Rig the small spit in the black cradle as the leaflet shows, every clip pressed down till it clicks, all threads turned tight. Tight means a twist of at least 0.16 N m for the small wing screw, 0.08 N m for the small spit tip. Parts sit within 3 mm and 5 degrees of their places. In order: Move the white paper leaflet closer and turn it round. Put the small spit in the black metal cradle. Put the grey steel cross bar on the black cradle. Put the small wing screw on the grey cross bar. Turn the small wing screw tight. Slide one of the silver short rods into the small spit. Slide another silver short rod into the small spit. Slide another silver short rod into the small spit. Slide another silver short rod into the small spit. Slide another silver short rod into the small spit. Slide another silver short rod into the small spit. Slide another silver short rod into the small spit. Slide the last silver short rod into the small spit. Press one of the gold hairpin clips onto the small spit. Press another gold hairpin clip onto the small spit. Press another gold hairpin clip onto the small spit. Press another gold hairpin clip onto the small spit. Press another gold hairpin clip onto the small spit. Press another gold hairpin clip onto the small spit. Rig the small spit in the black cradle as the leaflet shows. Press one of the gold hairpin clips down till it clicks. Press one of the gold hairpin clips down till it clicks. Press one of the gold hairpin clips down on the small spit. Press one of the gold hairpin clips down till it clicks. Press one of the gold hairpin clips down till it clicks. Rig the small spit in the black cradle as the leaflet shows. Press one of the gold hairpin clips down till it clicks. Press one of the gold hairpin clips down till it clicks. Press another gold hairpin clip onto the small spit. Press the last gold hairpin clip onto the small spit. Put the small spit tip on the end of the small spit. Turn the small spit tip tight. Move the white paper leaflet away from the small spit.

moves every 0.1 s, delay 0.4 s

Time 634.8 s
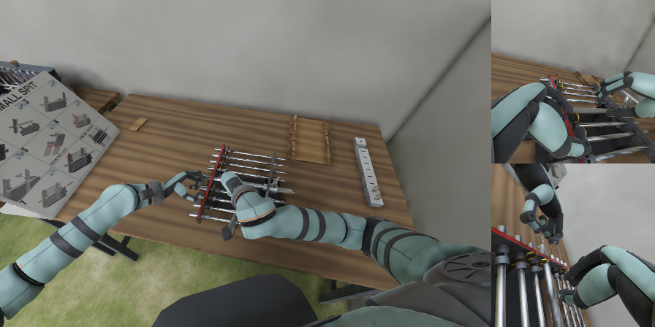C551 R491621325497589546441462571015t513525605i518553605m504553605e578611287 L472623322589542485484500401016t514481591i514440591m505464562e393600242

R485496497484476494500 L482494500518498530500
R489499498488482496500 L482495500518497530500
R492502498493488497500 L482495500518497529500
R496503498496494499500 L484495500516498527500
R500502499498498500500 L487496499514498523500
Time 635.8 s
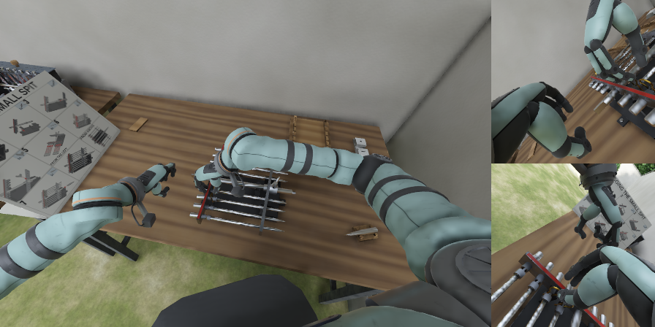C551 R478621320500600500401500517015t513525605i518553605m504553605e573587311 L449619324512592536471538412016t514481591i514440591m505464562e384593236

hold
L501499499
hold
hold
hold
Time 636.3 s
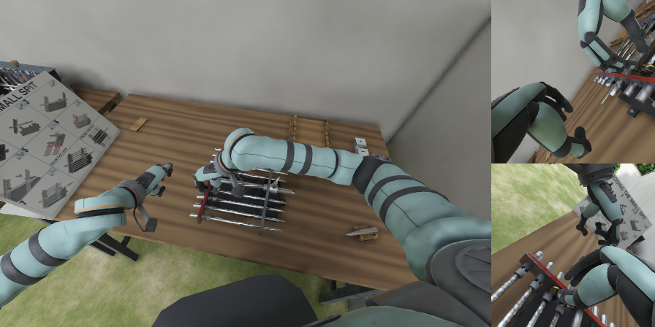C551 R478621320500600500401500517015t513525605i518553605m504553605e573588310 L447618325502591541469540414016t514481591i514440591m505464562e385595236

L501499499
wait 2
R501501499 L500499499
R501503499
R501505498
R501507498
R500507499
R500506499
R501504499
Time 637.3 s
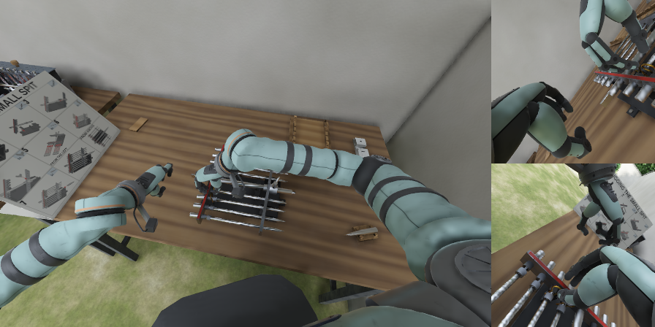C551 R478622320500600500401500517015t513525605i518553605m504553605e573588310 L447619324503591541469540414016t514481591i514440591m505464562e385595235

R501502499
hold
hold
Rt500503500i500497500m500497500
Rt500506500i500495500m500495500
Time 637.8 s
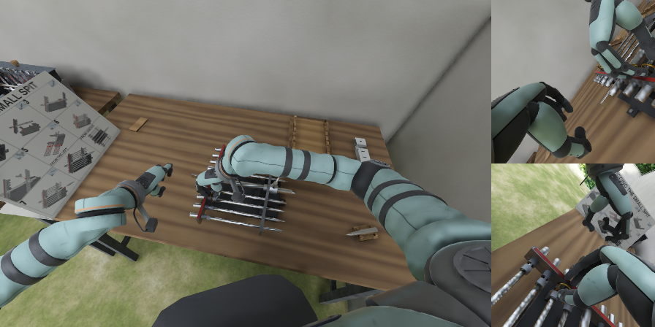C551 R478626320500600500401500517015t513525605i518553605m504553605e573590309 L447619324503591541469540414016t514481591i514440591m505464562e385595235

Ri500495500
Rt500505500i500494500m500495500
Rt500505500i500494500m500495500
Rt500505500i500494500m500495500
Rt500505500i500495500m500495500
R501498499t500508497i500495498m500499499
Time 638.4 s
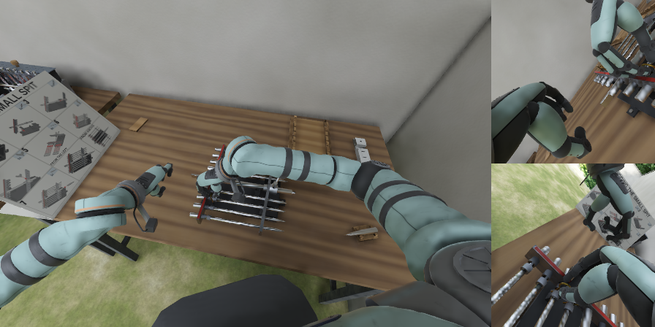C551 R478627320500600500401500517007t513530605i518550605m504549605e573591309 L447619324503591541469540414016t514481591i514440591m505464562e385595235

R501497500t501515493i499490495m500497497
R500496500t502521489i499488493m500495496
R500496499t503521490i499490494
R501497499t503523490i499488494m501492496
Rt503521491
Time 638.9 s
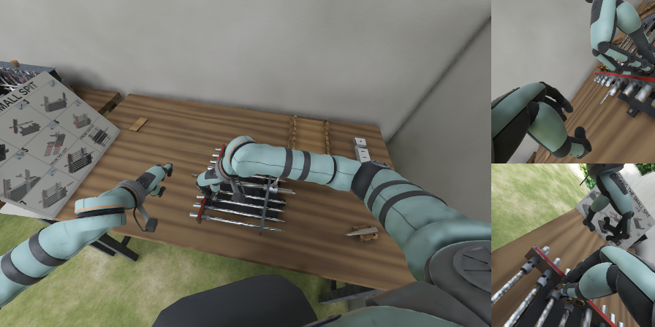C551 R478626320500600500401500517000t513532606i518544606m504544606e573590309 L447619324503591541469540414016t514481591i514440591m505464562e385595235

R501498499i498486494
hold
hold
R501499499500501500500
R501499500500503500500
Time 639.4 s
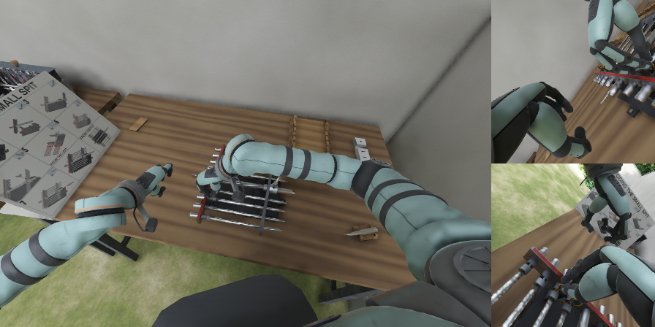C551 R478625320500600500401500517000t513534604i520543605m504545605e573590309 L447619324503591541469540414016t514481591i514440591m505464562e385595235

R501499500499506500500
R501500500499507501500
R501500500499505501500
R501499500500504500500
hold
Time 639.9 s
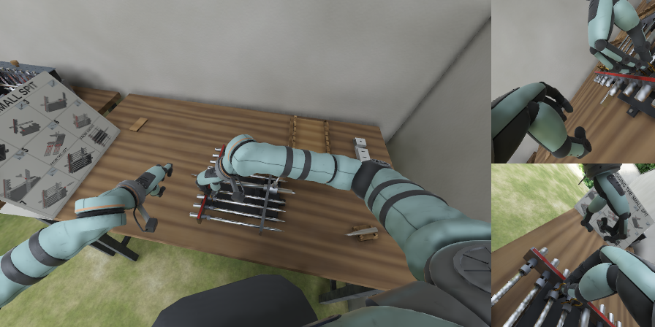C551 R478625320500600500402500519000t512534604i514544605m504544605e573590309 L447619324503591541469540414016t514481591i514440591m505464562e385595235

hold
Ri502484493m499494497
R501499499500499500500
R501499499500496500500
R501500498501493500500i499485494m501494498
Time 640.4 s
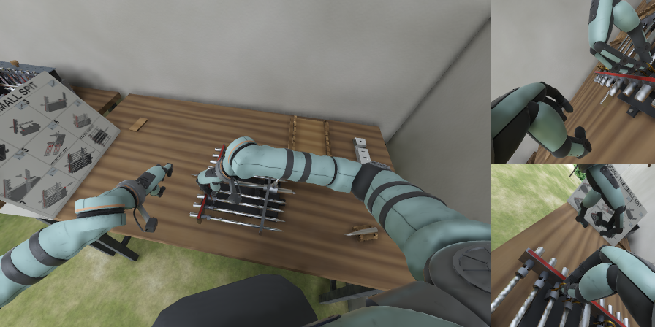C551 R478626320499600499404500528000t512534604i514544605m504544605e573591308 L447619325503591541469540414016t514481591i514440591m505464562e385595235

R500500498502491500500
R500500498502491500500
R501499498501493499500i496488494m500492496
R501499499501495499500t502516494i496492497m500491496
Rt504517494i497489495m501490495
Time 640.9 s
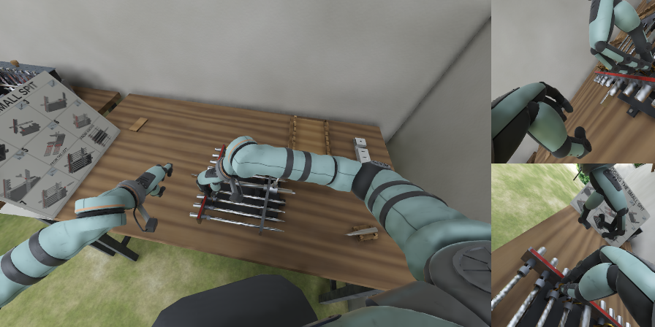C551 R478626320499600499403500522000t513534604i518543606m503544605e574591308 L447619324503591541469540414016t514481591i514440591m505464562e385595235

Rt507517493i500488494
Ri500487494m501489494 L501499500
Rt507518492m500488494
Rt504509497i500494498m500494497
Rt501500500i501500500m501500500
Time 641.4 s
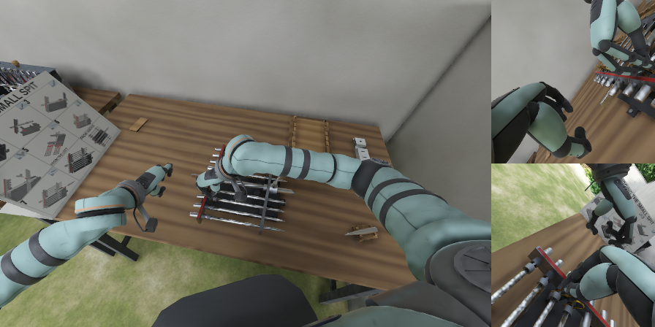C551 R478626320500600501401500511000t509537604i517540605m503546607e573590310 L447619325503591541469540414016t514481591i514440591m505464562e385595236

Rt500499500i500501500m501501500
Rt500499500i500503500m501502500
Rt501499500i500504501m501502500
Rt501498500i500508502m500503500
Rt502492500i500513501m500507499
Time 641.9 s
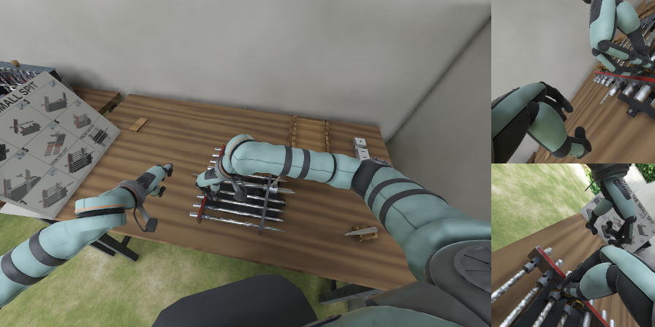C551 R478626320500600501401500511000t509536604i517540605m504547607e573589310 L447619325503591541469540414016t514481591i514440591m505464562e385595236

Rt503491500i500519499m499506499
Rt503492500i500518498m499504499
Ri501511498
Rt502498500i501501500
Ri501496501
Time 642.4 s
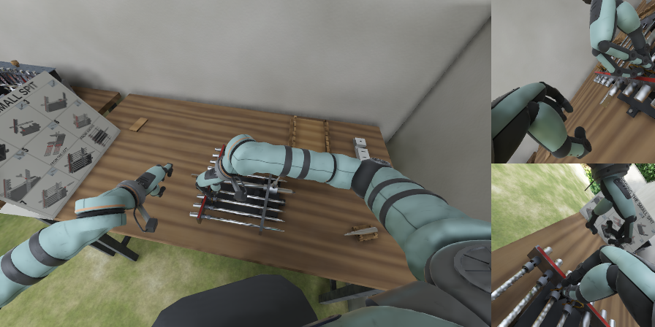C551 R478626320500600501401500511002t509532604i517543606m504551607e573589310 L447619325503591541469540414016t514481591i514440591m505464562e385595236

Ri500496502
Ri500497501
hold
hold
hold
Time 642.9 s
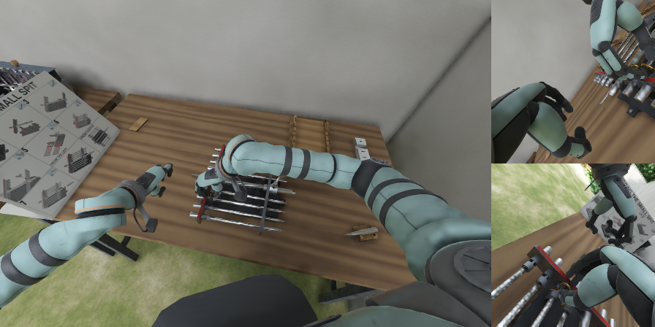C551 R478626320500600501401500511018t512525604i518557604m503555606e573589309 L447619324503591541469540414016t514481591i514440591m505464562e385595235

hold
hold
hold
hold
hold
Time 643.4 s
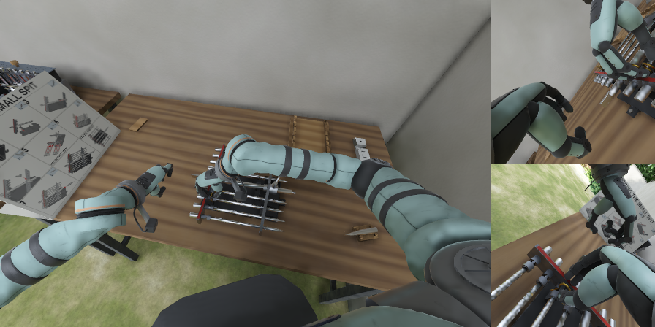C551 R478626320500600501401500511017t513525604i518554605m503555606e573589309 L447619324503591541469540414016t514481591i514440591m505464562e385595235

hold
hold
hold
hold
R501498499500503500500
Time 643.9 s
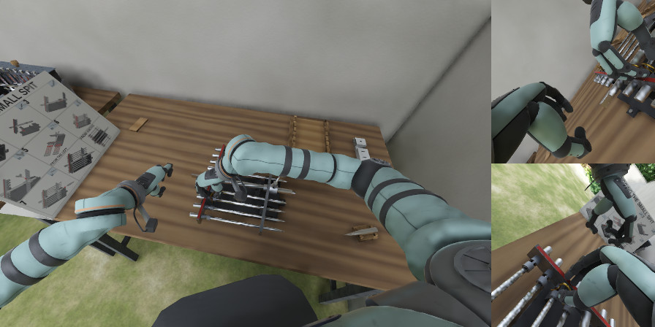C551 R478626320500600501401500511017t513525604i518554605m503555606e573589309 L447619324503591541469540414016t514481591i514440591m505464562e385595235

R501497500500506501500
R501497500499506501500
R501497500499506500500
hold
hold
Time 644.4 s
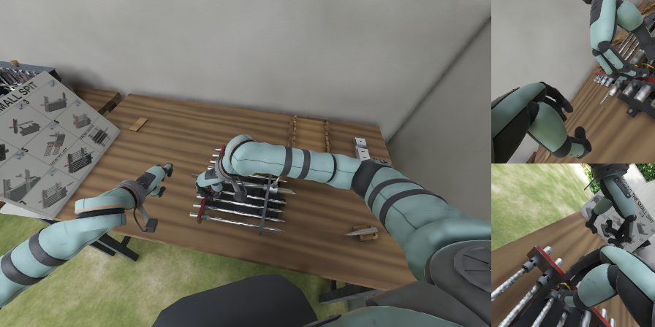C551 R478626320500600501401500513017t513525604i518554605m503555606e573590309 L447619324503591541469540414016t514481591i514440591m505464562e385595235

hold
Rt500504500i500495500m500494499
hold
Ri500495500m500494500
Rt500504500i500494500m500495500
Ri500495500m500496500
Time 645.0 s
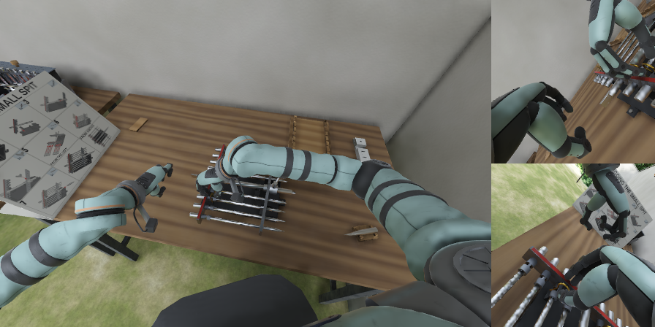C551 R478626320500600500402500521017t513525604i518554605m503555606e573590309 L447619324503591541469540414016t514481591i514440591m505464562e385595235

Rt500504500i500494500m500495500
Rt500504500i500495500m500495500
Rt500504500
Rt500502499m500500499
Rt500506498i499495498m500499499
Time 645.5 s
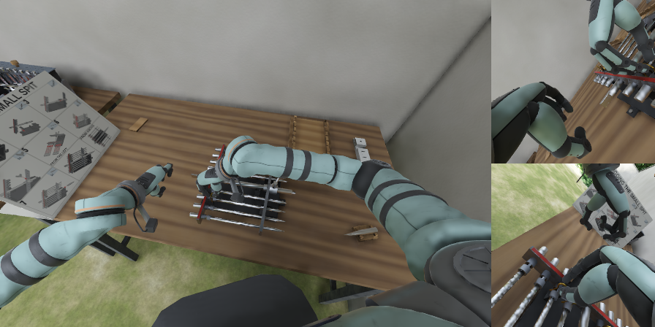C551 R478626320500600500402500521004t513530604i518547606m503547605e573590309 L447619324503591541469540414016t514481591i514440591m505464562e385595235

Rt501508497i499495498
Rm500498499
R501499499t501510497m501496499
R501500499500502500500t501509498i500499500
R500500500500504500500t501506498i500499499
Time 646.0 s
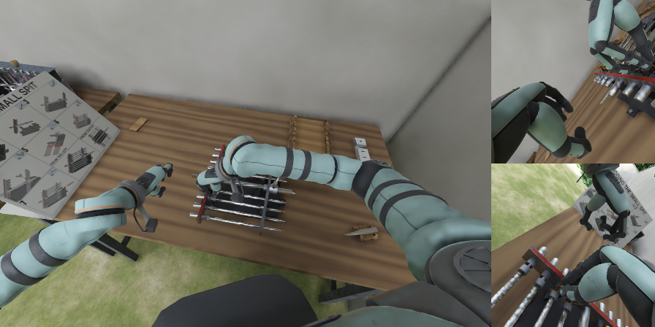C551 R478626320500600500402500521000t513531605i518542605m503544605e573590309 L447619324503591541469540414016t514481591i514440591m505464562e385595235

R499501500500505500500t501506498i500498499
R499501499500506500500t501507498
R500501499500505500500
hold
hold
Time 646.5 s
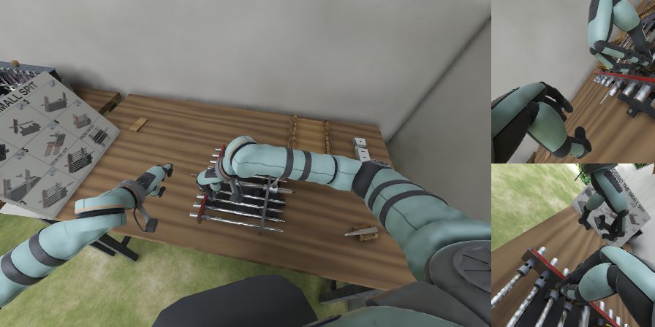C551 R478625320500600500403500524000t512533604i517540605m504543605e573590309 L447619324503591541469540414016t514481591i514440591m505464562e385595236

R500500500
Rt501505498i500497499
Rt500502500i500499500m500499500
R501499500t500499500i500501500m500501500
Rt500499500i500502500m500502500
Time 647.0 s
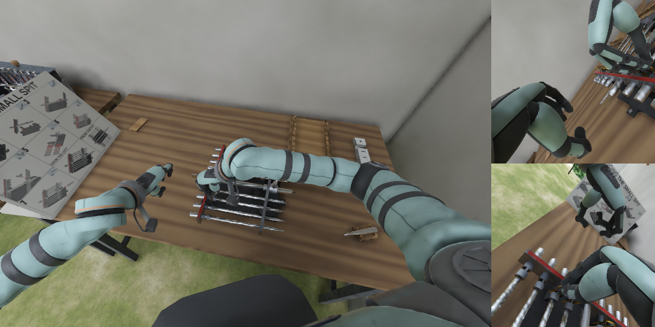C551 R477626320500600500405500530000t512533604i518540605m504542605e573591309 L447619325503591541469540414016t514481591i514440591m505464562e385595236

Rt500498500i500505501m500502500
Rt500498500i500505501m500503500
Rt501495500i501511501m500507500
Rt501494500i501517500m500510500
Rt501496500i500519498
Ri500512499
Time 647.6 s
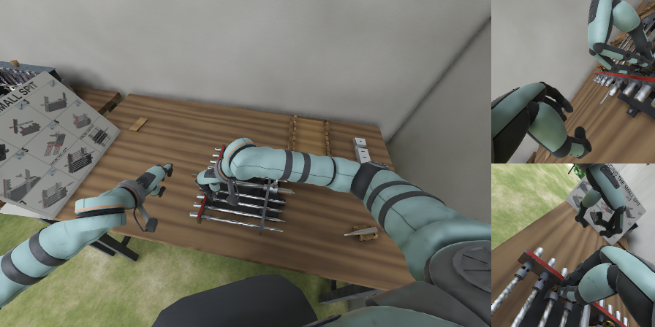C551 R477625320500600500405500530000t512530605i518539605m504544605e573591308 L447619324503591541469540414016t514481591i514440591m505464562e385595236

Ri500502501
hold
Ri500496501
R500497499
R500495499
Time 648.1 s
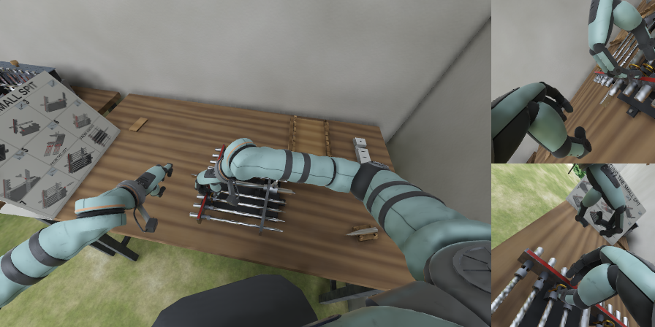C552 R477626320500600500405500530018t512525605i518558604m504554605e573591308 L447619324503591541469540414016t514481591i514440591m505464562e385595235

R500493499
R499493500500499500500m499500500
R496494501500497500500
R494496501500496500500
R495498501500497500500
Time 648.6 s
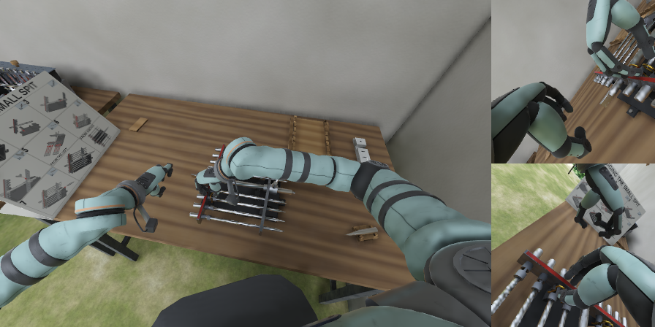C551 R477625320500600500405500530017t513525605i518554605m504554605e573591309 L447619324503591541469540414016t514481591i514440591m505464562e385595235

R497499501500498500500
hold
hold
hold
R502499499501501500500e500505497
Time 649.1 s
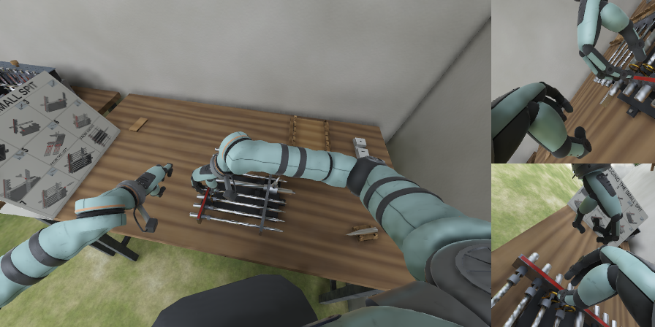C551 R475623321500600500403500525017t513525605i518554605m503554605e570589310 L447619324503591541469540414016t514481591i514440591m505464562e385595235

R504499498501503500500e502505496
R506499497500506500500
R508500497500507500500
R507502497500506500500
R505504498500504500500
R503506498500502500500
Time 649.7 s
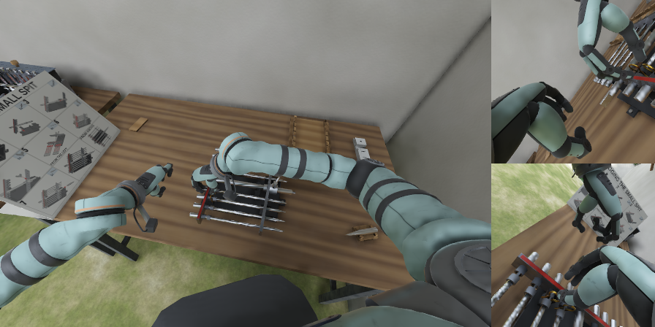C551 R475623321500600501404500526017t513525605i518554605m503554605e570590309 L447619324503591541469540414016t514481591i514440591m505464562e385595235

R501507499
R500505499
R501502499
R501500499
hold
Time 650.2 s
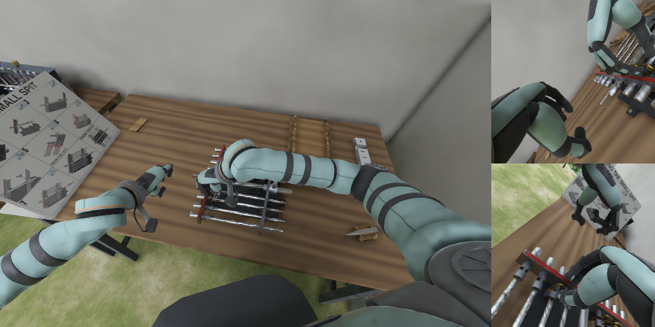C551 R478625320500600500407500535017t513525605i518554605m503554605e573592307 L447619324503591541469540414016t514481591i514440591m505464562e385595235

Rt500504500i500497500m500497500
Rt500506500i500495500m500495500
Rt500506500i500494500m500494500
Rt500506500i500494500m500494500
Rt500506500i500494500m500494500
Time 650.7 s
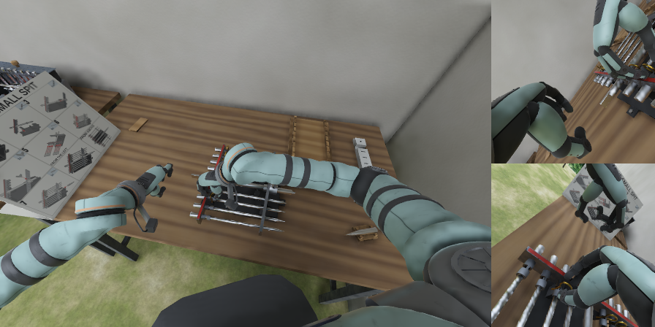C551 R478627320500600500407500536017t513525605i518554605m503554605e573593307 L447619324503591541469540414016t514481591i514440591m505464562e385595235

Rt500506500i500494500m500494500
Rt500502499i500496499m500499499
Rt500505498i499496498m501498499
Rt501510496i499493497m501497498
Ri499494497
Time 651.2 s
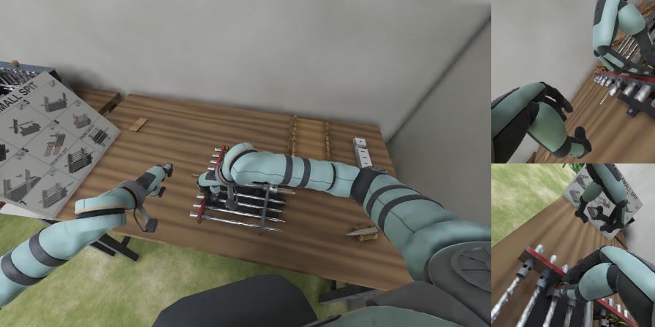C551 R478627320500600500407500536001t513533605i518547606m503547606e573593307 L447619324503591541469540414016t514481591i514440591m505464562e385595235

Rt501510496i499495497
Ri499495497
R502498499i500495497
R502497499i500495497
R501495499
R501495499
R502495499
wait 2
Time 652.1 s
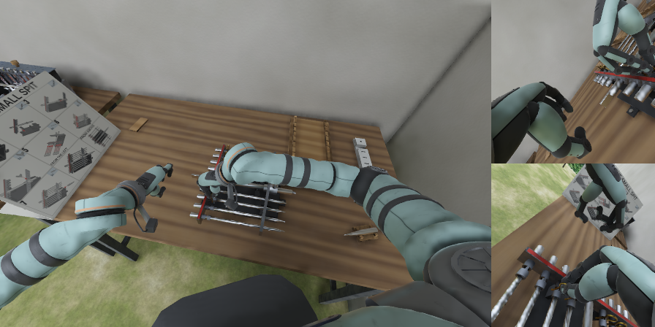C551 R478627320500600500407500536000t513534604i518544606m504545605e573593307 L447619324503591541469540414016t514481591i514440591m505464562e385595235

hold
R501497499500496500500t502512495i499493496m500497498
R501497499501492500500t502513495i499492496
R502497499500489501500t502515495i499490495m500495498
R501497499500485501500i500489495
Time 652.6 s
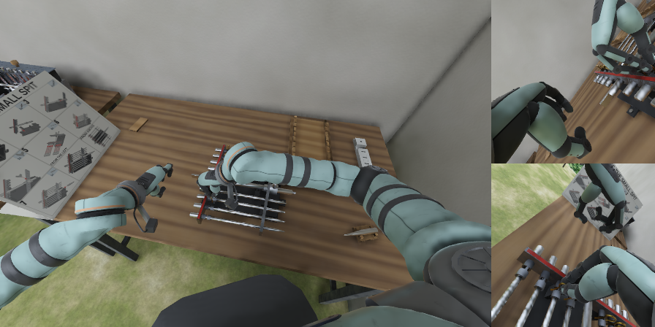C552 R478627320500600500407500536000t513534604i518544606m504545605e573593307 L447619324503591541469540414016t514481591i514440591m505464562e385595235

R501498499500484500500
R501498500500484500500
R501498499500487500500
R501499498500491500500t499514495i498487495m500498499
R501499498500495500500
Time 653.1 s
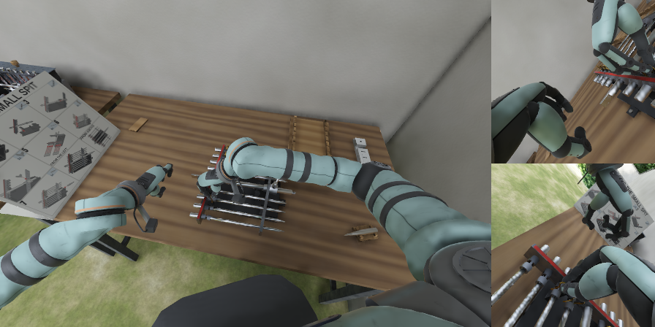C551 R478627320499600501401499516000t514535605i518546606m504544605e574591308 L447619324503591541469540414016t514481591i514440591m505464562e385595235

hold
hold
Rt498510496i499490496m500499499
Rt499503499i500497499m500499500
Rt500499500i500501500m500501500
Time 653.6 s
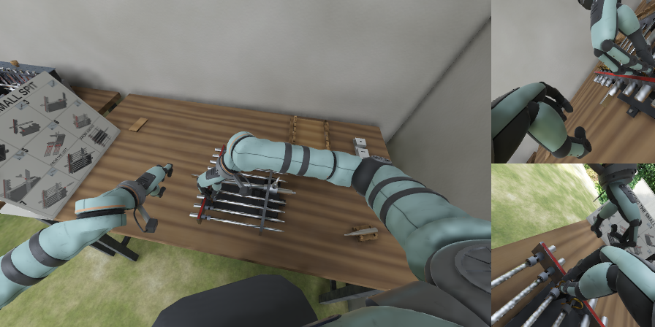C551 R478627320499600501400499498000t515535605i518547606m503543605e573588310 L447619324503591541469540414016t514481591i514440591m505464562e385595235

Rt500499500i500501500
Rt500498500i500502500m500502500
Rt500498500i500502500m500503500
Rt500494499i500505499m500506500
Rt499492500i500506499m500508500
Ri500504499
Rt498496500i500501500
Ri500499500
hold
R501498499
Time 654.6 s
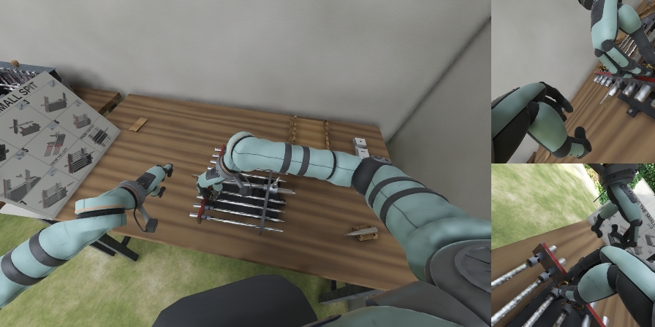C551 R478627320500600501400500498009t515529605i517553606m503549605e573588310 L447619324503591541469540414016t514481591i514440591m505464562e385595235

R501496499
R500494499
R500491499
R500488499500501500500
R499490500500504500500
R498493500500507500500
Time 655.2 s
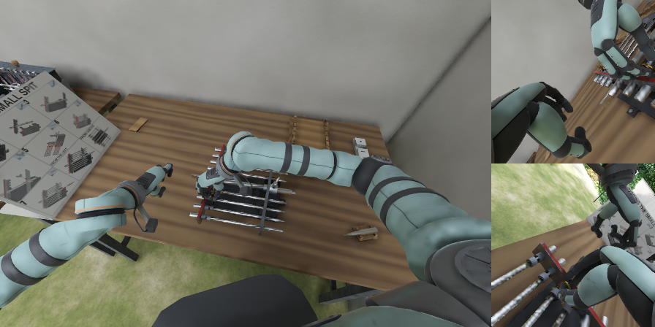C551 R478627320500600501400500498015t513525604i517554606m503553605e573588310 L447619324503591541469540414016t514481591i514440591m505464562e385595235

R496496500500509500500
R495498500500510500500
R497499500500508500500
R499499500500506500500
hold
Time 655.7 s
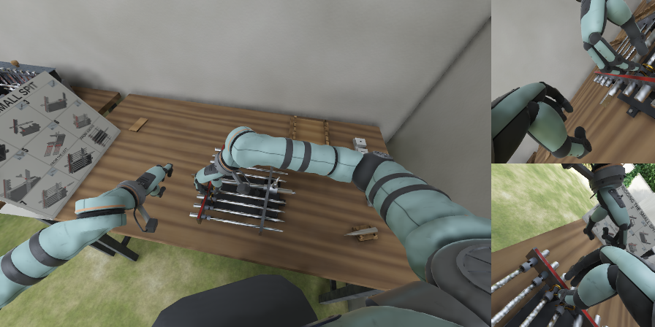C551 R477623320500600501400500504015t513525604i517554606m503553605e573586311 L447619324503591541469540414016t514481591i514440591m505464562e385595235

R500498499
hold
hold
R502499499501502503500
R503500499502504507500
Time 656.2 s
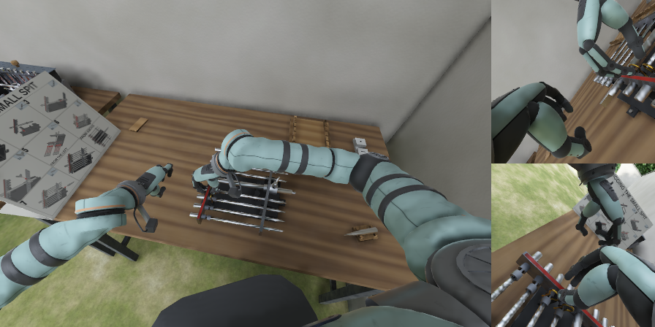C551 R476622321500600500402500517015t513525604i517554606m503553605e571587311 L447619324503591541469540414016t514481591i514440591m505464562e385595235

R505500498503505511500
R507500497504507515500
R507501497505508516500
R507501498505508515500
R505503498504507513500
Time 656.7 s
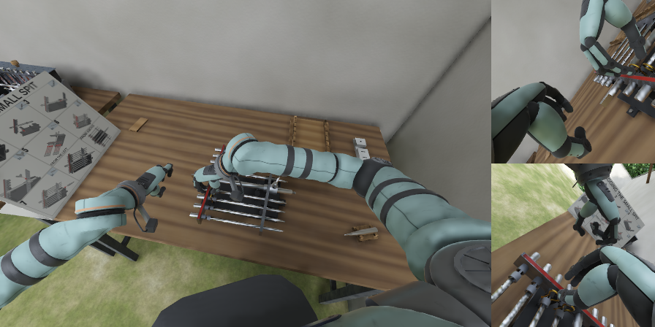C551 R476623321493600502403492521015t513525604i517554606m503553605e574589309 L447619324503591541469540414016t514481591i514440591m505464562e385595235

R503506498503505509500
R502508499501502505500
R501509499
R500507499
R500505499
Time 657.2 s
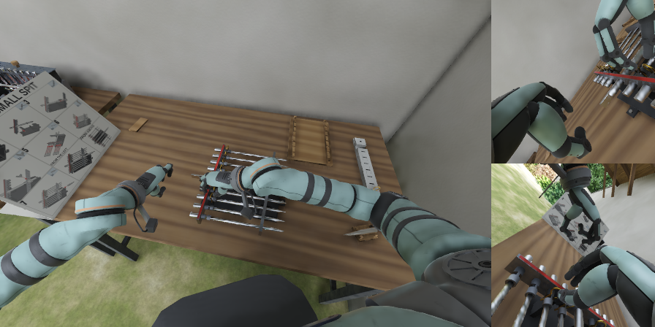C551 R478624320467594513412465532015t513525604i517554606m503553605e584602295 L447619325503591541469540414016t514481591i514440591m505464562e385595236

hold
hold
Rt500503500i500496500m500498501
Rt500505500i500494500m500496501
Rt500505500i500494500m500495500
